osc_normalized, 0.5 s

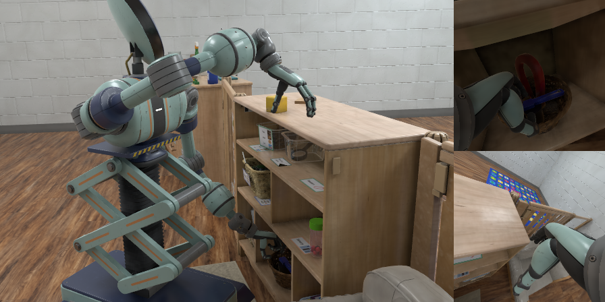R 567 47 895, 0 0 -100, 100 0 0, 96, tips 15 -12 123, 21 106 124, 4 106 125, -13 107 122. L 360 407 200, 43 -11 -90, -68 -69 -24, 25, tips 16 -19 107, 16 -74 108, 6 -44 74, -10 -40 66. Camera 1054 -1187 1146, -48 83 -27, 87 49 -3

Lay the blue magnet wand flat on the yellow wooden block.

[0.000, 0.000, 0.000, 0.000, 0.000, 0.000, -1.00, 0.000, 0.000, 0.000, 0.000, 0.000, 0.000, 0.000, 0.000, 0.000, 0.000, 0.000, 0.000, 0.034, 0.024, -0.011, 0.000, 0.000, 0.000, 0.49, 0.000, 0.000, 0.000, 0.000, 0.000, 0.000, 0.000, 0.000, 0.000, 0.000, 0.000, 0.000]
